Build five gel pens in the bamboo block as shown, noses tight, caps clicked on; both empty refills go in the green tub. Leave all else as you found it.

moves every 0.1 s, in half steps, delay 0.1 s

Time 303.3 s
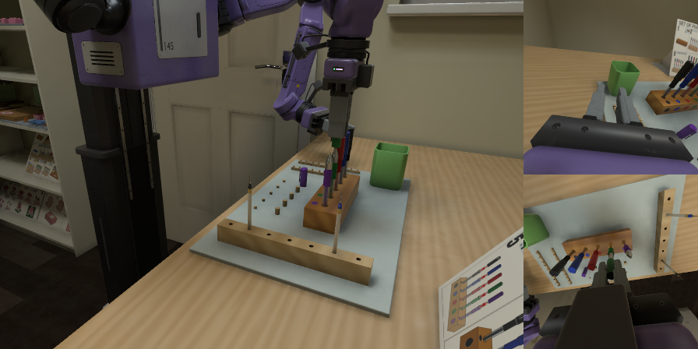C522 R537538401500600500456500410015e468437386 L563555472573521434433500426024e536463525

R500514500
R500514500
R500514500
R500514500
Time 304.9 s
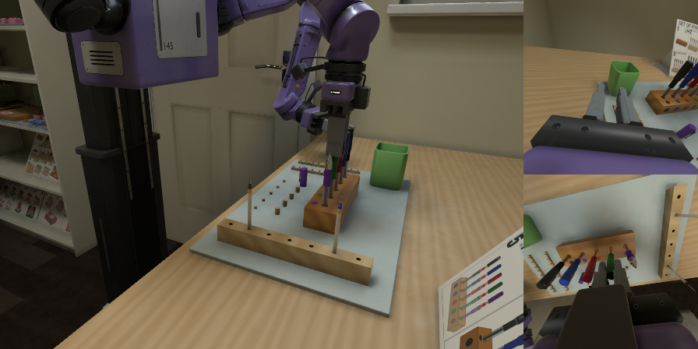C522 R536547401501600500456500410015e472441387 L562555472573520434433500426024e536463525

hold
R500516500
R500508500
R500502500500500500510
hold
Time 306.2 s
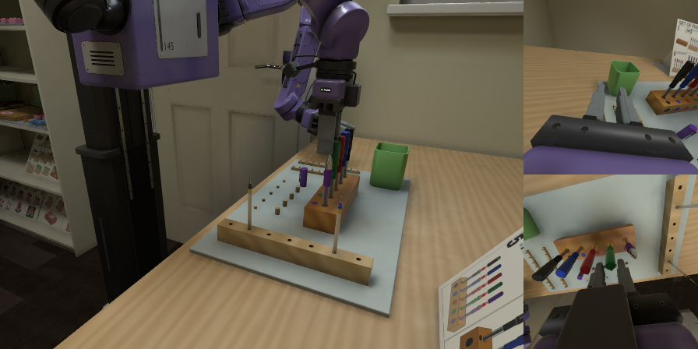C522 R532546404501600500456500410025e469437389 L563555472573521434433500426024e536463525

R485522617
R498530626
R503538623
R502560597
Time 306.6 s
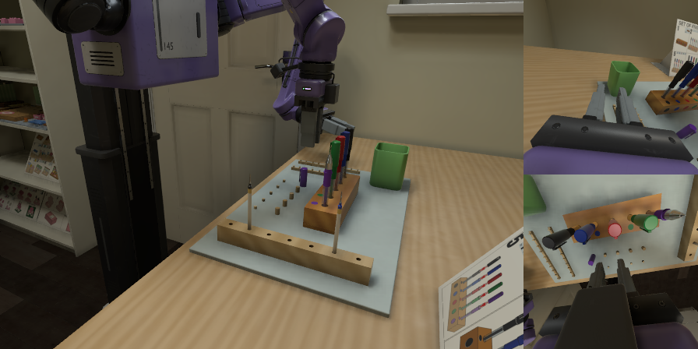C522 R528549423500600500456500410025e472436399 L563555472573520435433500426024e536463525

R501580564e542552547
R500582532e538556519
R500564510e528546498
R501536498e515528489
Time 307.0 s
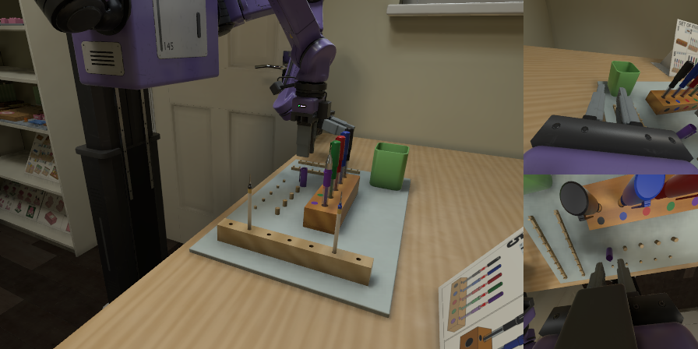C522 R528561438500600500456500410025e479444409 L563555472573520435433500426024e536463525

hold
hold
R500500500
hold
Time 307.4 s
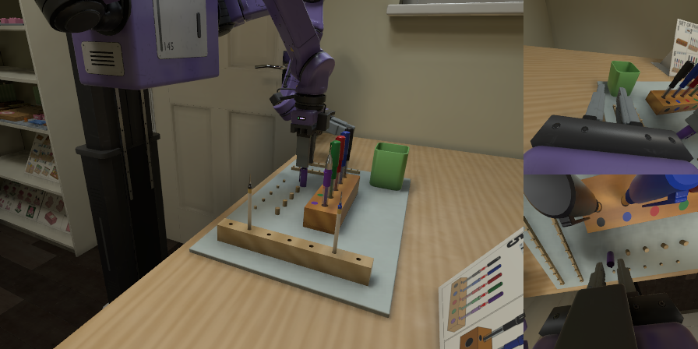C522 R528566437500600500456500410025e481448408 L563555472573521434433500426024e536463525

hold
hold
R498518499
R500534500e513526499
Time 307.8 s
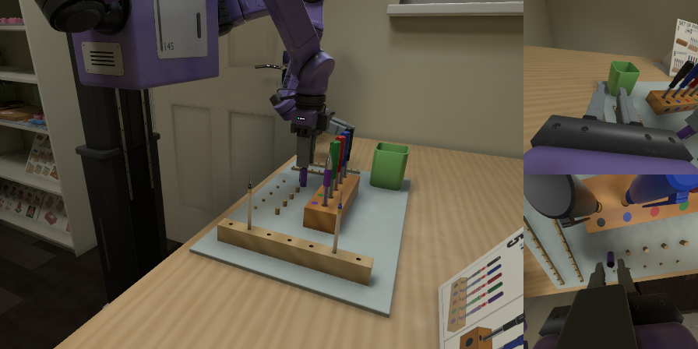C522 R528566437500600500456500410025e481448408 L563555472573521434433500426024e536463525

R500548500e519540494
R502544501e516536494
R500530500e510522497
Re504510501
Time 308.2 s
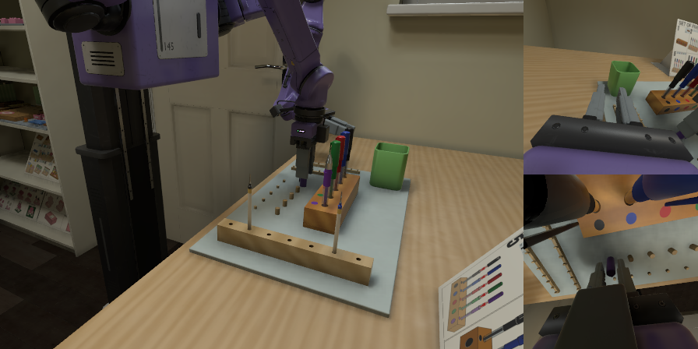C522 R528574437500600500456500410025e484453407 L563555472573521435433500426024e536463526

hold
R500500500500500500475
R500500500
hold
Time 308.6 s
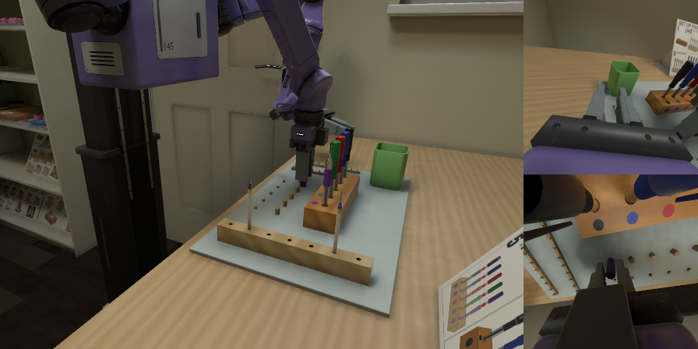C522 R528574437500600500456500410015e484454407 L563555472573520434433500426024e536463525

hold
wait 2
R500478500
R500454500
R500418500
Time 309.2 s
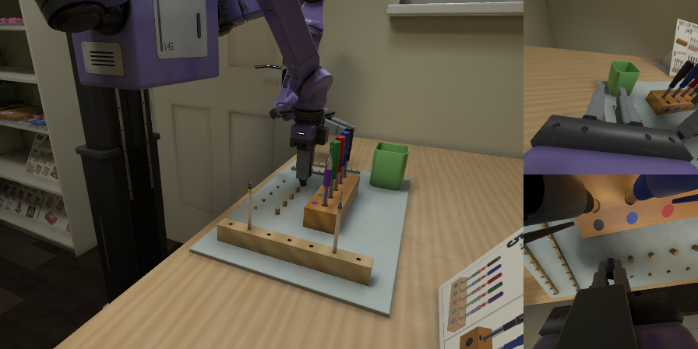C522 R528573437500600500456500410015e484454407 L563555472573521434433500426024e536463525

R500394497
R498378486e453428466
R495378469e446432454
R491394440e445444439
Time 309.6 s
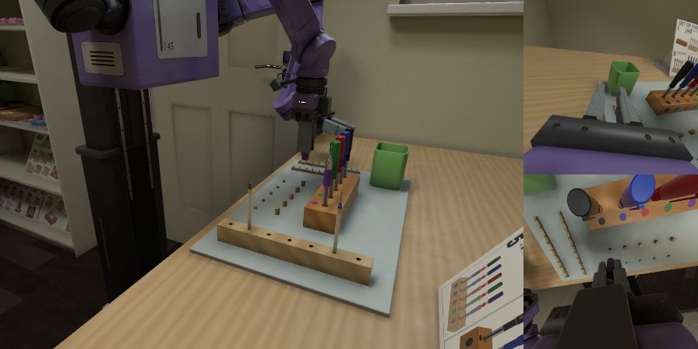C522 R528554436501600500456501410015e478443404 L563555472573520434433500426024e536463525

R488416410e442454429
R485440386499500502500e445468422
R483458375e445480422
R481468371e445488422
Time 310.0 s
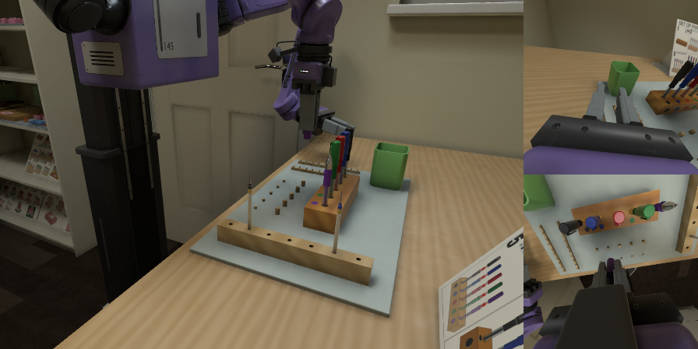C522 R526540421501600501456501410015e468434393 L563555472573520434433500426024e536463526

R486474372
R504482380
R528492395
R545502424
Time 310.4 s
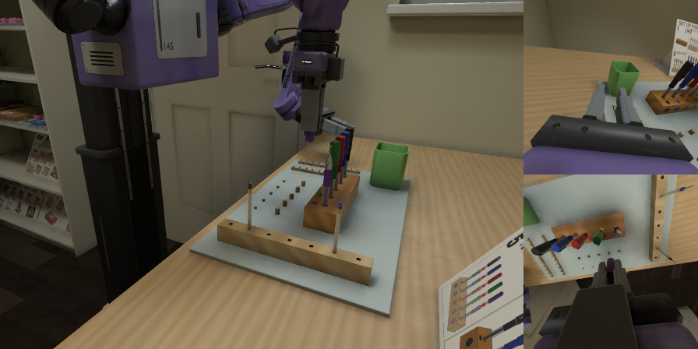C522 R525535399500600500456501410015e459433380 L562555472573520434433500426024e536463526

R547506455
R531506480
hold
hold
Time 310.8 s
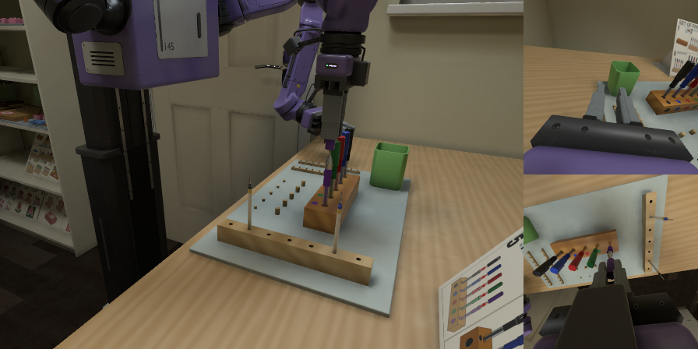C522 R532536391499600500456500410015e462437377 L563555472573521435433500426024e536463525

hold
hold
hold
R502504501
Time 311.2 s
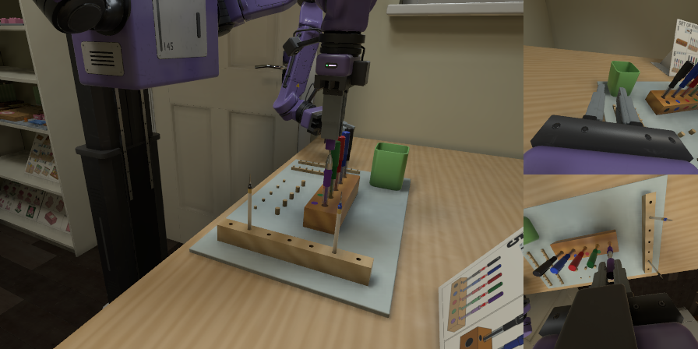C522 R532536391500600500456500410015e462437377 L563555472573520434433500426024e536463525

R500506503
R499510502
R500512500
R500514500
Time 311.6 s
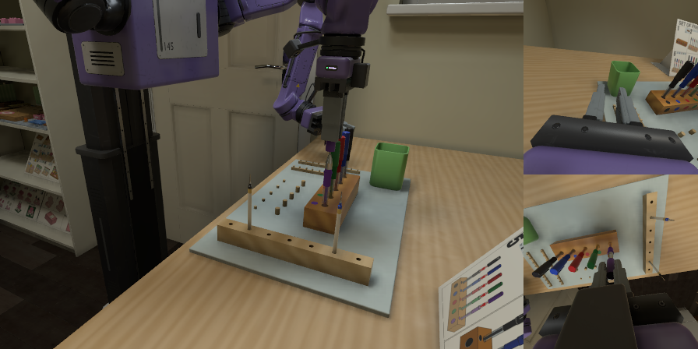C522 R532537391500600500456500410015e462438377 L563555472573520434433500426024e536463525

R500514500
R500514500
R500514500
R500512500e503510492
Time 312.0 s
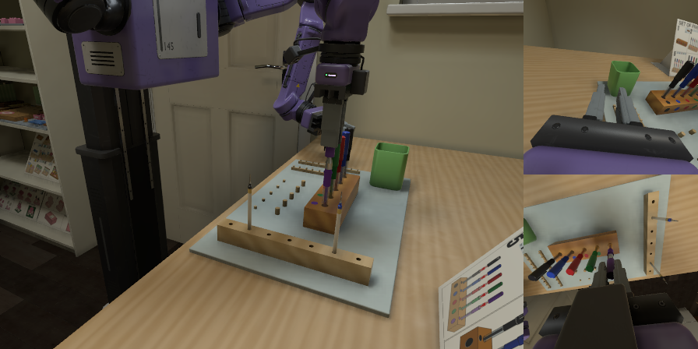C522 R532540391500600500456500410015e463439377 L563555472573521434433500426024e536463525

R500512500
R500514500
R500514500
R500514500
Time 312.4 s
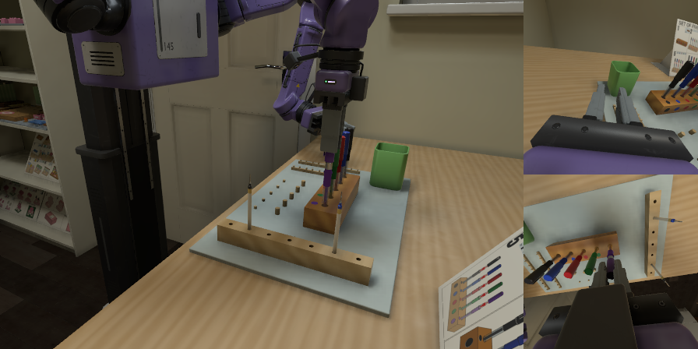C522 R532542391500600500456500410015e464440376 L563555472573521434433500426024e536463525

R500512500
R500514500
R500514500
R500514500
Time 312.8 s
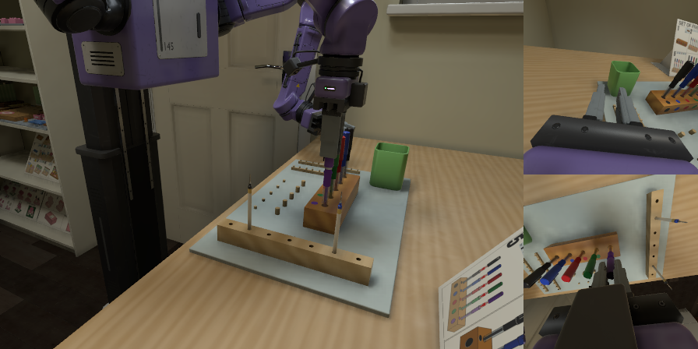C522 R532545391500600500456500410015e465441376 L563555472573520434433500426024e536463525

R499514502
R499514502
R497514500
R498516499
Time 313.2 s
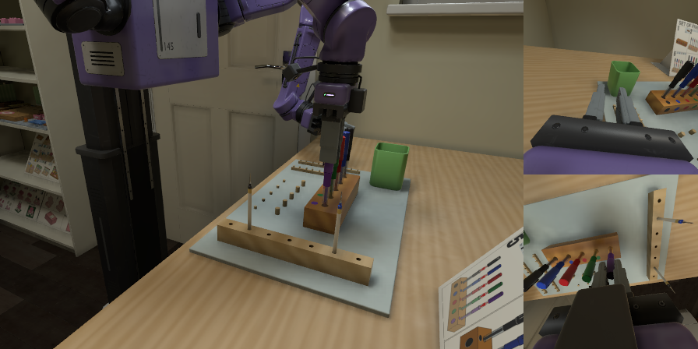C522 R532547392500600500456500410015e466442376 L563555472573520434433500426024e536463525

R498516499
hold
hold
R500508500
R498502499502500501510
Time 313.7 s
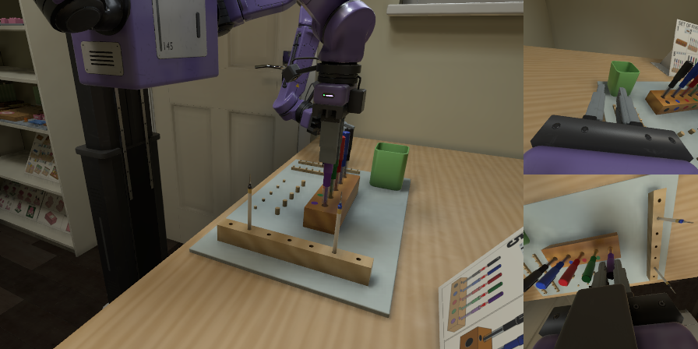C522 R532547392500600500456500410015e466442376 L562555472573520434433500426024e536463525

hold
R501500498
hold
R499494502
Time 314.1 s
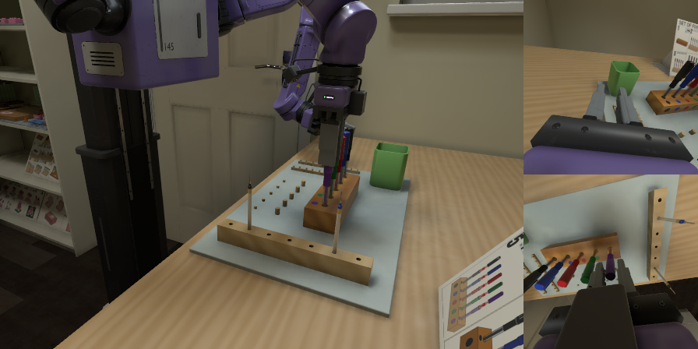C522 R532547391500600500456500410025e466443376 L563555472573521435433500426024e536463526

R499478502
R500458497
R500430486
R498420469500500500497e462472485
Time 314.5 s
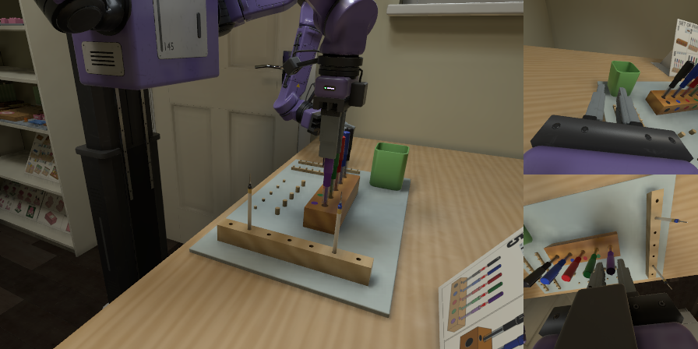C522 R532543391500600500456500410025e465441376 L563555472573521434433500426024e536463526

R495442435e462490468
R494478402e468512455
R492508377e476526448
R493520372e479532451
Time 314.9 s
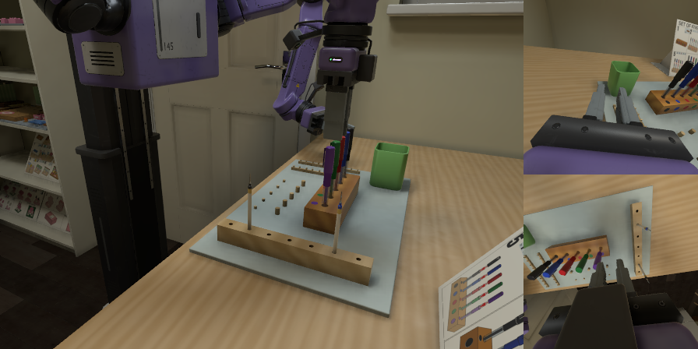C522 R531534379500600500456500410022e458438372 L562555472573520434433500426024e536463526

R492530384e487536456
R492540404498500499497e494540464
R494546439497500500497
R496546470498500499497
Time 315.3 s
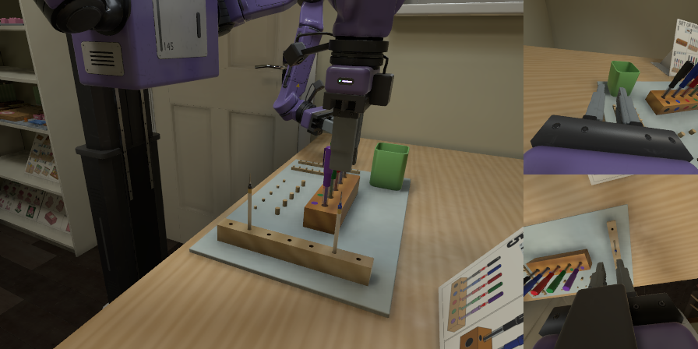C522 R530539359500600501456501410019e455445363 L563555472573520434433500426024e536463525

R500532493
hold
hold
hold
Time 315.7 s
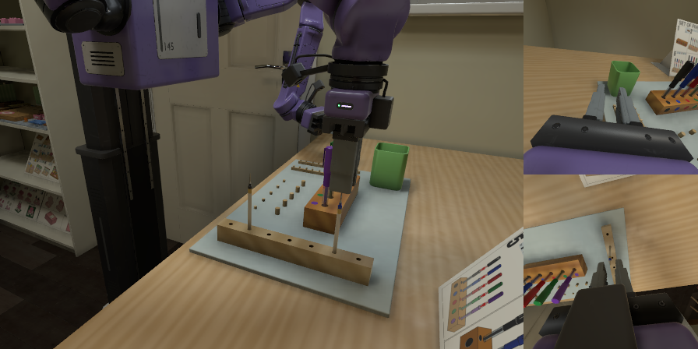C522 R530545357500600500456500410019e457448362 L563555472573521434433500426024e536463526

hold
hold
hold
R499512502
R498524503
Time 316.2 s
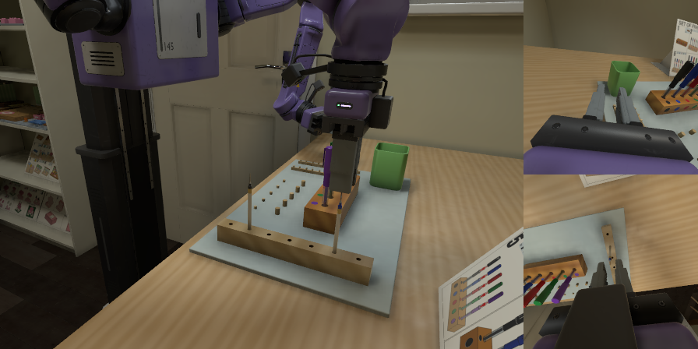C522 R530545357500600500456500410019e457448362 L563555472573521434433500426024e536463525

R498540503
R499544502
R500542500
R500532500
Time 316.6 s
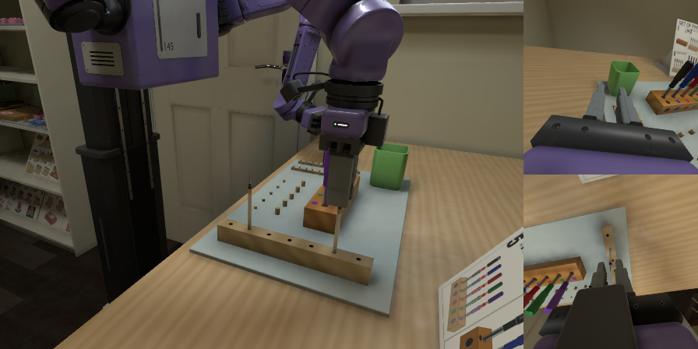C522 R529551358500600500456500410019e458450362 L563555472573521435433500426024e536463525

R500520500
hold
hold
R500500500499500502481
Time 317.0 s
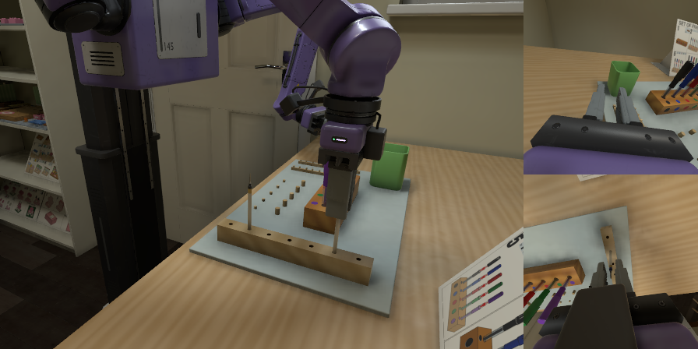C522 R529555358500600500456500410019e460452362 L563555472573520434433500426024e536463525

hold
hold
hold
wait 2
R500480500
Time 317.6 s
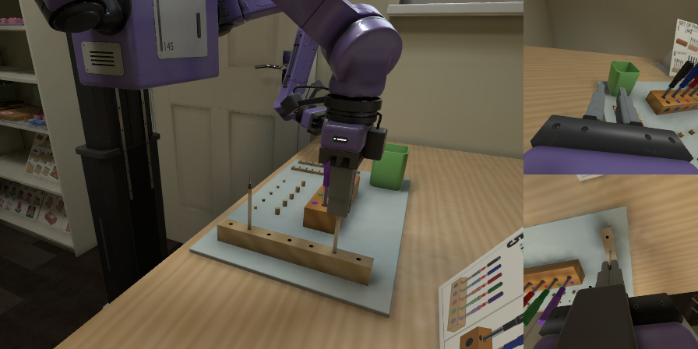C522 R530555358500600500456500410005e460452362 L563555472573520434433500426024e536463525

R500456500
R502422504501500498500e473464500
R506400512e469460502
R517390532502500494500
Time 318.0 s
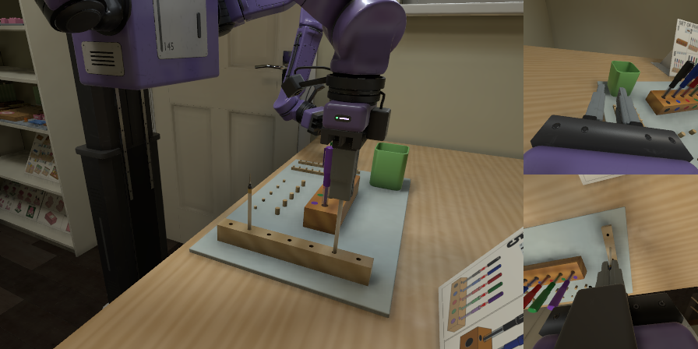C522 R530546358500600500456500410005e458449363 L563555472573521434433500426024e536463525

R530392551503500490500
R538396567502500487500
R544402576503500485500
R547410582503500485500
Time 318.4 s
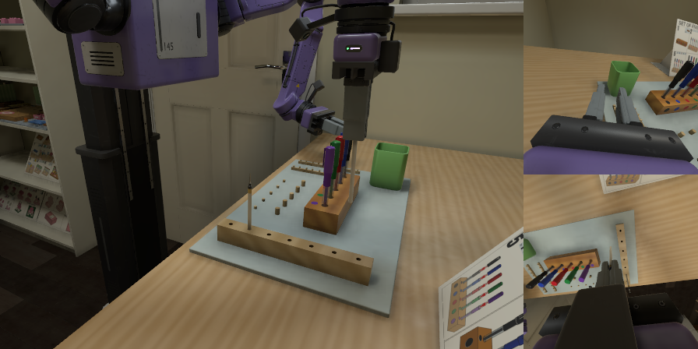C522 R535527367507600501457504410005e454441366 L563555472573520434433500426024e536463525

R551424590503500485500e511474537
R555440598504500488500e524482542
R559458606503500490500e535490547
R562478610501498491500
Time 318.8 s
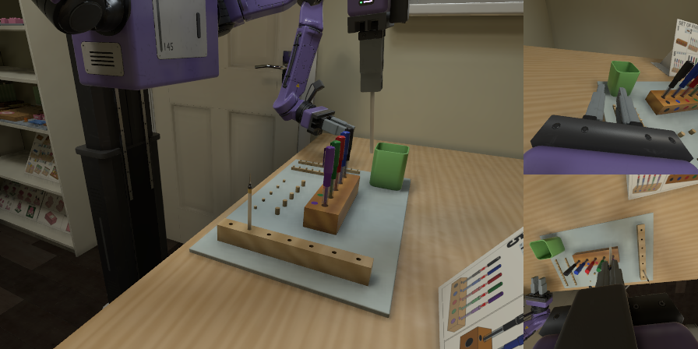C522 R544514383515599503457509410005e455435372 L562555472573520435433500426024e536463526

R562492613501500491500
R561502615502500494500
R561506615502500494500
R561508615502500494500
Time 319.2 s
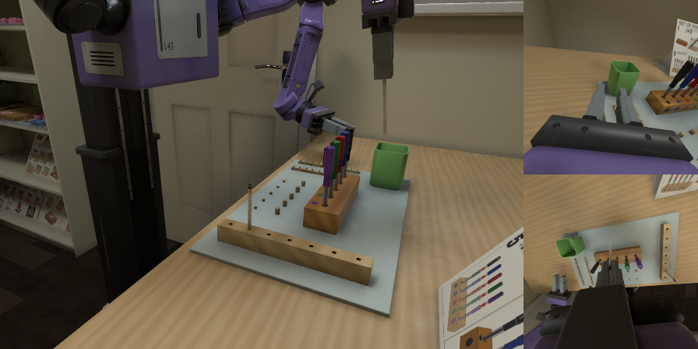C522 R555512403519598503457511410005e464435383 L563555472573521435433500426024e536463525

R562506613502500494500e554530568
R562506613502500494500e553538570
R562506613500500493500e553546574
R562510613501500491500
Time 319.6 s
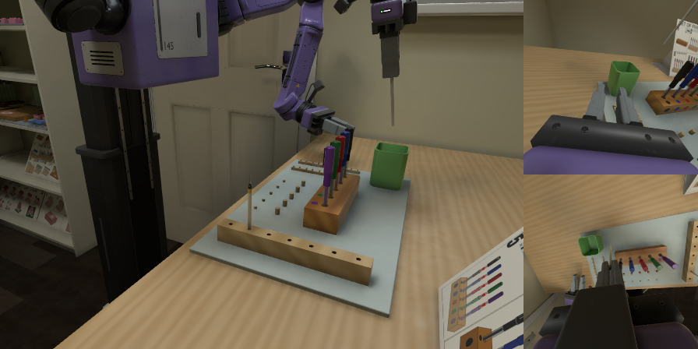C522 R566513423521598504458513410005e474440396 L563555472573520435433500426024e536463525

R560518609
R547544585502500494500
R531572556
R517578524
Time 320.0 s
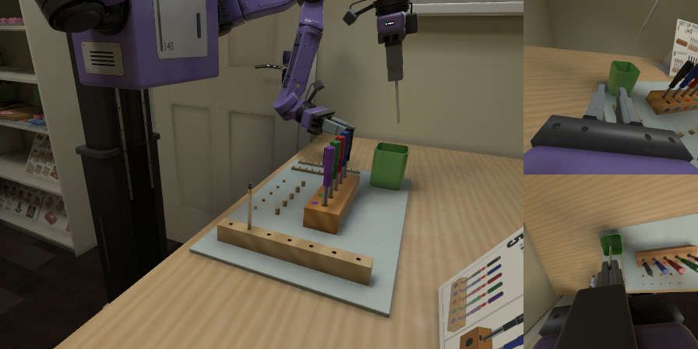C522 R575518441524597504458515410005e483450411 L563555472573520435433500426024e536463525

R507562505
R502534497
R500514497
hold
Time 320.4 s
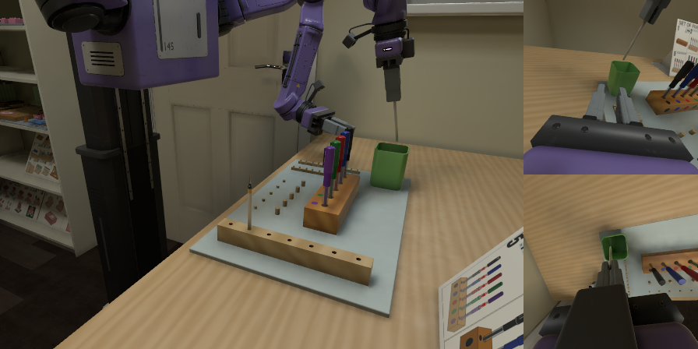C522 R577528443525597505458515410005e485456414 L563555472573521435433500426024e536463525

hold
hold
R500520497
R500542497e506520492
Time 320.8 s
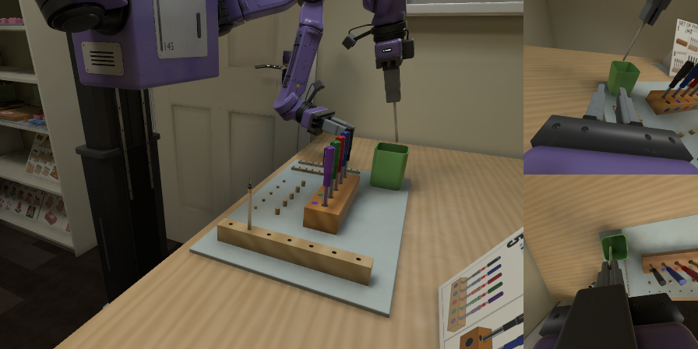C522 R577528443525597505458515410005e485457414 L563555472573520434433500426024e536463525

R498566499e512536487
R500578500
R500586500
R500586500e513550499
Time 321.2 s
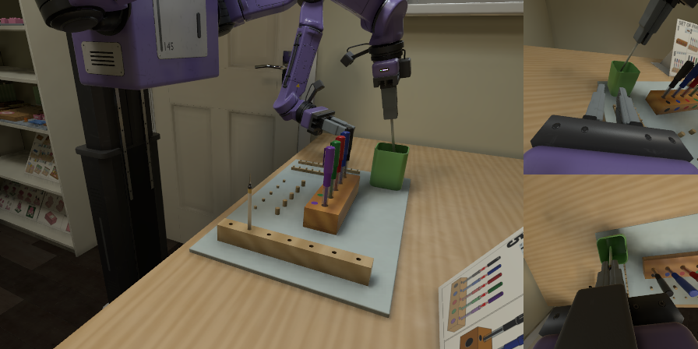C522 R577540443525597505458515410005e487462412 L563555472573521434433500426024e536463525

R500572500e511548495
R500556500500500497510
R500532500
hold
